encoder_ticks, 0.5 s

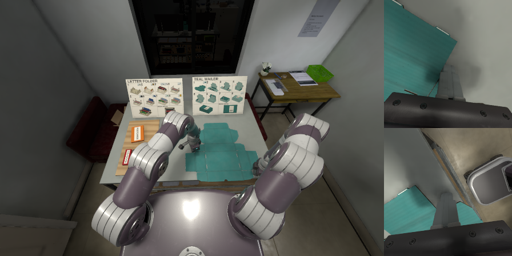R joints 43 49 35 95 -2 1 -111, 297 -408 12, 0 0 -100, -94 35 0, 0. L joints -28 71 10 73 0 26 -42, 471 -28 12, 0 0 -100, 94 34 0, 0. Torso joints 846. Base. Camera 17 -2 864, 60 -2 -80, -4 -100 0
2536,2607,2444,3128,2030,2064,787,0,1730,2852,2160,2883,2044,2343,1573,0,846,0,0,2048

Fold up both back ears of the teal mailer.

2538,2597,2443,3131,2057,2071,760,0,1730,2845,2167,2882,2050,2341,1568,0,845,0,0,2048
